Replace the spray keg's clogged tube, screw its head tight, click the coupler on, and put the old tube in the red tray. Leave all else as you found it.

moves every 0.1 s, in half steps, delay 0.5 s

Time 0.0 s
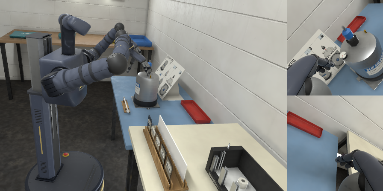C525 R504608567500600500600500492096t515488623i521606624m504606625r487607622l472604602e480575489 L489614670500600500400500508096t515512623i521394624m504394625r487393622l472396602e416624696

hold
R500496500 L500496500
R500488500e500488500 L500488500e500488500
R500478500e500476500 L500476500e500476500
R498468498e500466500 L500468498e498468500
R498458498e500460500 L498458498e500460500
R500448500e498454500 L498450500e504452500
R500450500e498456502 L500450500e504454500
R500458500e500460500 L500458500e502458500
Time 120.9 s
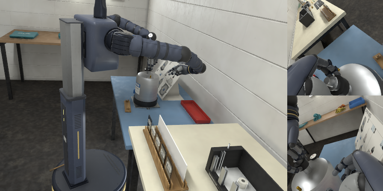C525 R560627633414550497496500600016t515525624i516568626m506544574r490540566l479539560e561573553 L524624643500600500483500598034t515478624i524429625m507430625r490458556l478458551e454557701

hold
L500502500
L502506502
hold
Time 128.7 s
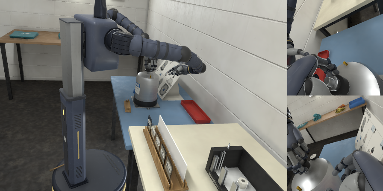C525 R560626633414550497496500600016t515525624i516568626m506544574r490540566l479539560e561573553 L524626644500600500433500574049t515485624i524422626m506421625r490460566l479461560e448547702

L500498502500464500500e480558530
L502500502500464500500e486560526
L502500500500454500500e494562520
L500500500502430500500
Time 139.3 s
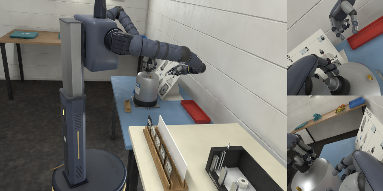C525 R560627633414550497496500600016t515525624i516568626m506544574r490540566l479539560e561573553 L523626644500600499406499466049t515485625i524421626m506421626r490460566l479461560e458542696

L500500498502406502500
L500500498500444502500
L500500498500482502500
hold
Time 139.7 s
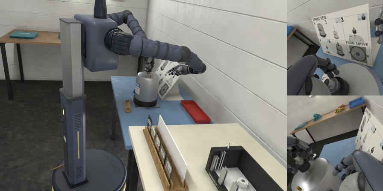C525 R560627632414550497496500600016t515525624i516568626m506544574r490540566l479539560e561573553 L524626644501600499460500408049t515485625i524421626m506421626r490460566l479461560e475547684

hold
L500500500500502500500t500495500i500505500m500506500
L500500500500504500500
L500500500500508500500t500495500i500506500m500506500
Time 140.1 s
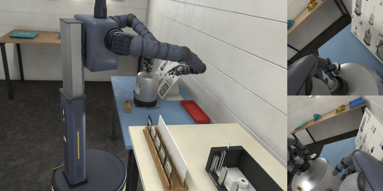C525 R561627632414550497496500600016t515525624i516568626m506544574r490540566l479539560e561573553 L524626644500600500523500403049t515485625i524421626m506421626r490460566l479461560e482551677

L500500500500514500500t500495500i500506500m500506500
L498500500500524500500i500506500m500506500e494486504
L498500500500536500500t500501500i500506500m500501500
L500500500498564500500t500494498i499503499m500503498
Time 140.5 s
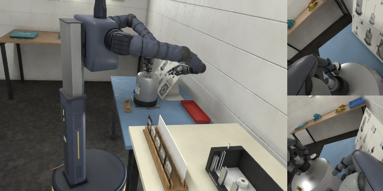C525 R560627632414550497496500600016t515525624i516568626m506544574r490540566l479539560e561573553 L524626644500600500523500403044t515483625i524424626m506424626r490460566l479461560e483551676

L500500500498592500500t500484496i499507498m500507497r500500497l500500498e459472539
L498500500500602500500t501475494i498510497m500511496
L498498500500602500500t501475494i499511497r500500497l501500497e439472549
L498498500500602500500t500476494m500511497r500500497
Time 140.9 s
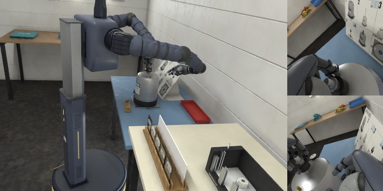C525 R560627633414550497496500600016t515525624i516568626m506544574r490540566l479539560e561573553 L524626644500600501508501400036t516480625i524429626m506429626r490460566l479461560e482549677

L498498502500604498500r500500497l501499497e419484555
L498498502498604498500m500511496r500500497
L498498502498602500500r500500497l500500498e427480535
L498500502500598500500i498512497r500499497l500500498
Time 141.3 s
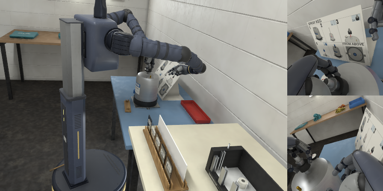C525 R560627632414550497496500600016t515525624i516568626m506544574r490540566l479539560e561573553 L524626644500600500452500412034t516479624i524430625m506430625r490460564l479461558e474544684

L498500500498592500500e478442488
L500500502498568500500
L502498502498536498500m500513496r500499498l500499498
L500498502498520500500
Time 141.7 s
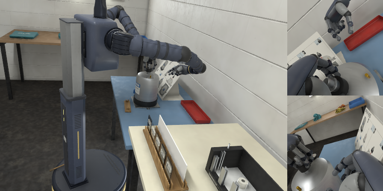C525 R560627633414550497496500600016t515525624i516568626m506544574r490540566l479539560e561573553 L523626643499600500402499482033t516478624i524430625m506429625r490460560l479460554e458541696

L500498502500516500500
L504498504502516500500t500478494r499498499l500499499e516474476
L502498504500516500500
L502498502500516500500
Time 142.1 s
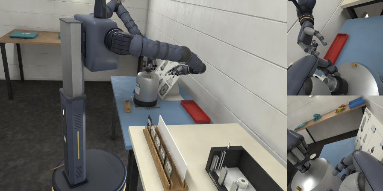C525 R560627632414550497496500600016t515525624i516568626m506544574r490540566l479539560e561573553 L523626643500600500409500541033t515478624i524430625m506429625r490459558l479460553e453530694

L502500502500516500500
L502498502500516500500
L500498502500518500500
L502498502500518500500
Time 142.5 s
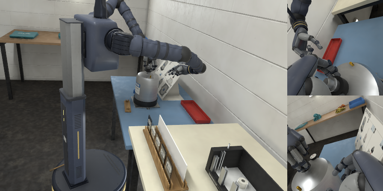C525 R560627632414550497496500600016t515525624i516568626m506544574r490540566l479539560e561573553 L523626643500600500414500551033t516478624i524430625m506429625r490458556l478459551e456523688

L502498502498516500500e482552524
L502498502500530500500
L502498502500552500500
L502498502498566500500
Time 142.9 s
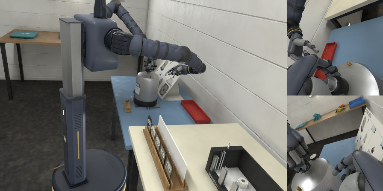C525 R560627633414550497496500600016t515525624i516568626m506544574r490540566l479539560e561573553 L523626644500600501422500563033t516478624i524430625m506429625r490457556l478458551e452532696

L502498504500578502500e530560496
L502500502500592502500
L502500502500602500500e569534467
L502498502500604500500t498477493m499511496
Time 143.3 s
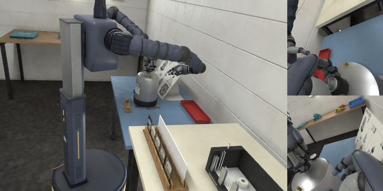C525 R560626633414550497496500600016t515525624i516568626m506544574r490540566l479539560e561573553 L523626643500600501437499578033t516478624i524430625m506429625r490457556l478458551e449544701

L502498502500604502500e583516447
L502500502500606502500
L502498500500606500500e573498439
L502498498502604500500
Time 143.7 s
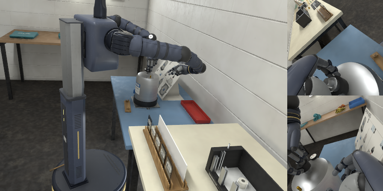C525 R560626632414551497496500600016t515525624i516568626m506544574r490540566l479539560e561573553 L523626644500600500495500600033t516478624i524430625m507429625r490457556l478458551e455558700

L502498498504604502500e555488441
L502498498502604502500
L502498498502606500500e535486457
L500498498502606500500
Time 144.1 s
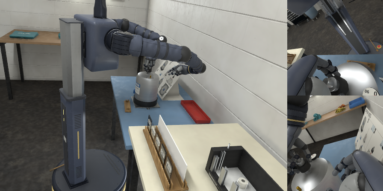C525 R560627633414550497496500600016t515525624i516568626m506544574r490540566l479539560e561573553 L523627644501600500561500579033t515478624i524430625m506429625r490457556l478458551e471562690

L500498498502578500500e514480480
L500498498502534500500
hold
hold
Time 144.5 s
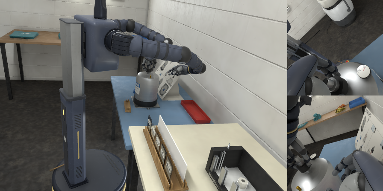C525 R560627633414550497496500600016t515525624i516568626m506544574r490540566l479539560e561573553 L523627644500600499600500503033t515478624i524430625m506429625r490457556l478458551e482560678

Lt500479495
L500498498500496500500t500490498i499505499m500506499
L500498498500492500500t500501500i500499500m500500501
L500498498500484500500t500501500i500498500m500498500
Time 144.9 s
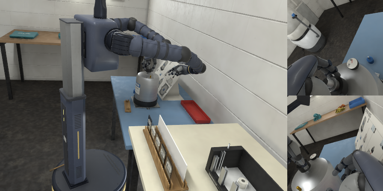C525 R560627633414550497496500600016t515525624i516568626m506544574r490540566l479539560e561573553 L524627644500600500591500459033t515478624i524430625m506429625r490457556l478458551e485557674

L500498498500472500500t500502500i500497500m500497499
L500500500500440500500t500503500i500497500m500497499
L498500500500410500500t501506500i500493500m500494500r500502502l500501502e480516526
L498500502500398500500t501505500i499494500m500496500r500501504l500501503
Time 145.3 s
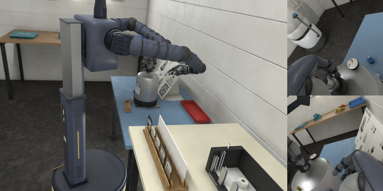C525 R560627633414550497496500600016t515525624i516568626m506544574r490540566l479539560e561573553 L524627644500600500592500460034t514479624i524430625m506428626r490457556l478458551e485557674

L500500502500396500500t500503500i500497500r501503504l501502506e461510547
L498502502500394500500r500501506l501500504
L498500500500394498500r500500504l500500502e439502561
L498500500500394498500r500500504l500500502
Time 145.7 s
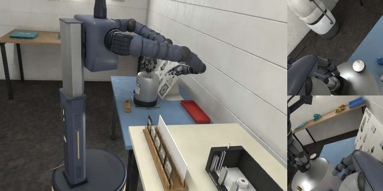C525 R560627632414550497496500600016t515525624i516568626m506544574r490540566l479539560e561573553 L524626643500600500600500494042t514482624i524425626m506424625r490457556l478458551e484559675

Re502500500 L498498500498394498500t500499500e423492559
L498498500498394498500r500500502
L498498500498396498500l501500501e421476545
L498500500500400498500r500500501
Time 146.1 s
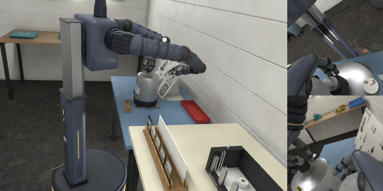C525 R560627633414550497496500600016t515525624i516568626m506544574r490540566l479539560e561573553 L524627644500600501573500568050t515486624i524421626m506421625r490460562l478460556e476562685

L500500500500404498500l500500501
L500498498498422498500e466436507
L498498498498442498500l500501501
L500500498500452500500
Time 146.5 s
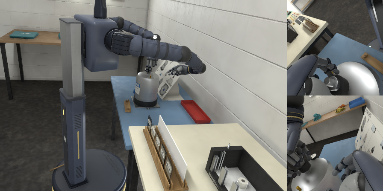C525 R560627633414550497496500600016t515525624i516568626m506544574r490540566l479539560e561573553 L524627644500600501512499599049t515485624i524421626m506421625r490460565l478460558e460560697

L500500498500456500500e516418470
L500500500502458500500
L498498500500464500500e533408443
L496498498500470500500
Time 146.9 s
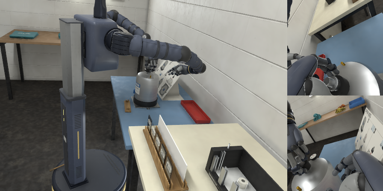C525 R560626633414550497496500600016t515525624i516568626m506544574r490540566l479539560e561573553 L524626644500600500441500580049t515485624i524421626m506421625r490460566l478460559e449550702

L498500498500472502500e496506506
L500500500500472500500
L500500504500470498500
L502500504500470498500
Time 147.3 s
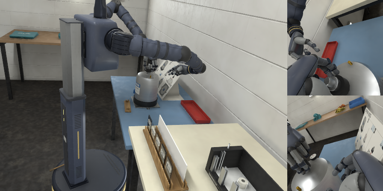C525 R560627633414550497496500600016t515525624i516568626m506544574r490540566l479539560e561573553 L524627644500600501420500560049t515485624i524421626m506421625r490460566l478461560e452531695

L502498500500472500500
L500500496500456502500
L500500498500424500500
L500500502500402500500e550536485
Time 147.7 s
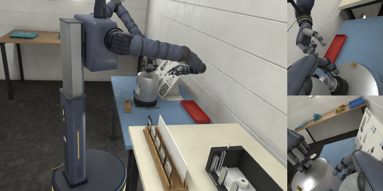C525 R560627633414550497496500600016t515525624i516568626m506544574r490540566l479539560e561573553 L523627644500600500408500538049t515485624i524421626m506421625r490460566l478461560e452530695

L500500500500394500500
L502500498502394500500e587516449
L502500498502394500500
L500500498502394502500e579518441
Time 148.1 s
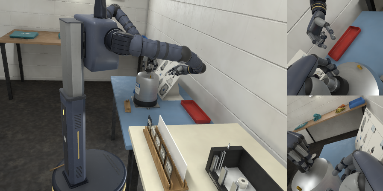C525 R560627632414550497496500600016t515525624i516568626m506544574r490540566l479539560e561573553 L523627644499600500400499507049t515485624i524421626m506421625r490460566l478461560e451539699

L498502498500394502500e571514439
L498502498500396502500e559514443
L498502498500396502500
L500500498500418502500
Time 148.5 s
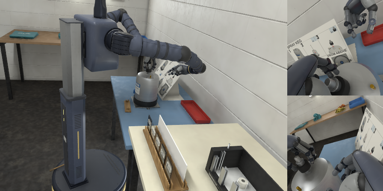C525 R560627633414550497496500600016t515525624i516568626m506544574r490540566l479539560e561573553 L524626644500600499426500433049t515485624i524421626m506421625r490460566l478461560e464545693

L500500498500460502500
L498500500
hold
hold
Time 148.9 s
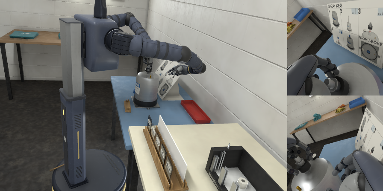C525 R560627633414550497496500600016t515525624i516568626m506544574r490540566l479539560e561573553 L524626644501600499486500401049t515485624i524421626m506421625r490460566l478461560e479549681

hold
L502500500500502500500t500496500i500505500m501504500
L500500500500506500500t500495500m501505500
L500500500500510500500i500506500m500505500
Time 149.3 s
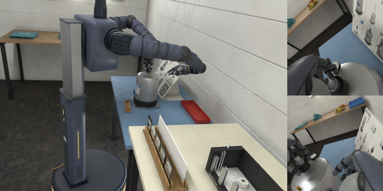C525 R560627633414550497496500600016t515525624i516568626m506544574r490540566l479539560e561573553 L523626644500600500524500403049t515485624i524421626m506421625r490460566l478461560e482553677

L500500500500514500500t500496500i500506500m500505500
L498500500500522500500t500496500i500506500m500505500
L498500500500536500500t500501500i500506500m500502500
L500500500500564500500t500495499i499503499e476474522
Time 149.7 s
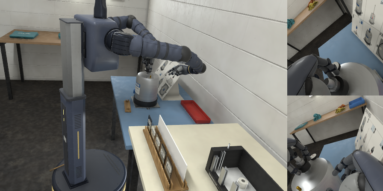C525 R560627632414550497496500600016t515525624i516568626m506544574r490540566l479539560e561573553 L524626644500600500523500403045t515483624i524424626m506423625r490460566l478461560e482553677

L500500500500590500500t500486497i499506498m500505498r500500498l501499498
L498500498500602500500t501477495i498510497m500509497r500500497e449468545
L498500500500604500500t501477494i499511497m500510496r500500497l501500497
L498498502500604500500t500477494i499512497m499511497r500500497l500500498e427476553
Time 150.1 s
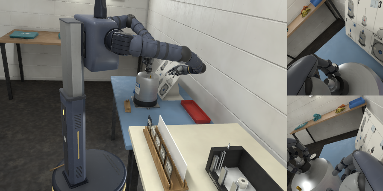C525 R560627632414550497496500600016t515525624i516568626m506544574r490540566l479539560e561573553 L524626644500600500508500400036t516480625i524430626m506428625r490460566l478461560e481552678

L498498502500604498500r500500497l500500498
L498500502500604498500i498512497r500500497l500500498e417484549
L498500502498602500500r500500497l501499498
L498500502498596500500e446468517
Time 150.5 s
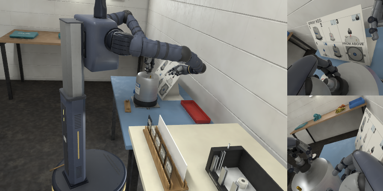C525 R560626632414550497496500600016t515525624i516568626m506544574r490540566l479539560e561573553 L524627644499600500444500417034t516479624i524430625m507429625r490460564l479460558e474547685

L498500502498590500500t499478494r500499497l500499498
L500500502500570500500
L500500502500542498500
L500500502498524500500r499499499l500499498
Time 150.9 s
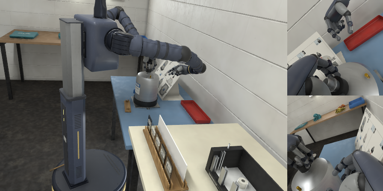C525 R560626633414550497496500600016t515525624i516568626m506544574r490540566l479539560e561573553 L524627643499600501402500482033t516478624i524430625m506429625r490460560l479460555e458542696

L502498506498520500500e521454464
L502498506500520500500e510482484
L502500504502518500500r500498499
L502500504500520500500
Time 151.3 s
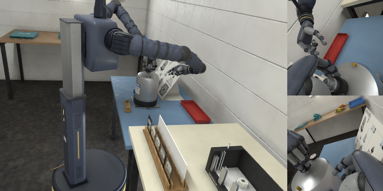C525 R560627632414550497496500600016t515525624i516568626m506544574r490540566l479539560e561573553 L523627643500600501409499541033t516478624i524430625m506429625r490459557l479459552e452532696

L502498504498522500500
L502498504500520500500
L502500502500520500500e482554526
L502500504500534500500
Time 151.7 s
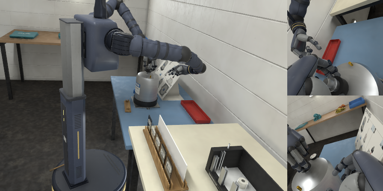C525 R560627632414550497496500600016t515525624i516568626m506544574r490540566l479539560e561573553 L523627643500600500415500553033t516478624i524430625m506429625r490458557l478458551e455525691

L502498504500554500500t498478494m500511496
L502498504500568502500
L504500504500580502500e532558494
L504500504500594500500
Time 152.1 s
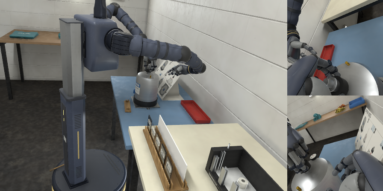C525 R560626633414550497496500600016t515525624i516568626m506544574r490540566l479539560e561573553 L523627643500600500426500568033t516478624i524430625m506429625r490457556l478458551e450537698

L504498502500602500500e569538467
L504500502498604502500
L504500502500604502500e583514447
L504498500500604502500e577502441
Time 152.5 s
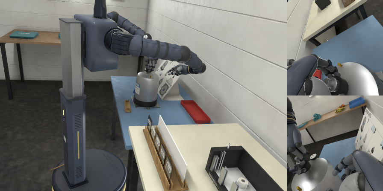C525 R560627633414550497496500600016t515525624i516568626m506544574r490540566l479539560e561573553 L523627644500600501461499592033t515478624i524430625m506429625r490457556l478458551e450553702

L504498500502606502500
L504498500502606500500e565496439
L502500498502604500500
L502498498502604500500e545486449
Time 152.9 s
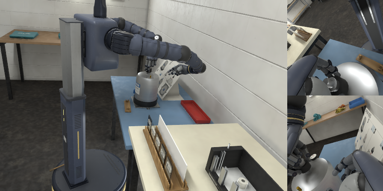C525 R560626633414551497496500600016t515525624i516568626m506544574r490540566l479539560e561572553 L523627644500600500536500593033t515478624i524430625m506429625r490457556l478458551e463561696

L502498498502604502500
L502498498502604502500e523480468
L500498496502574502500
L500498498502530500500
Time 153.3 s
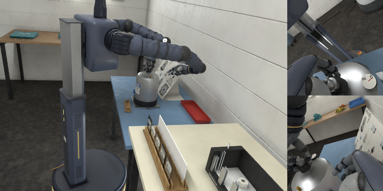C525 R560626633414550497496500600016t515525624i516568626m506544574r490540566l479539560e561573553 L523627644501600500592499539033t515478624i524430625m506429625r490457556l478458551e478562683

L500498498500506500500
hold
Lt499480495i499511497m500510496
L500498496500498500500t500491499i499505499m500505499
